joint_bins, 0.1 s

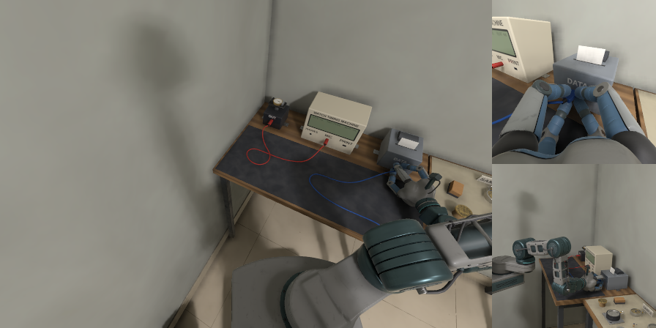R joints 66 18 69 114 -80 -9 40, 488 -433 846, 98 -4 -18, -15 -74 -66, 14, tips 0 -21 157, 15 0 157, 0 12 157, -18 0 158. Torso joints 550. Base. Camera 15 161 1515, 61 -2 -79, -3 -100 0

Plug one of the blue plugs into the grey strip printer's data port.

128 128 129 127 127 128 126 19 128 128 128 127 128 128 128 129 128 128 128 128 128 128 128 128
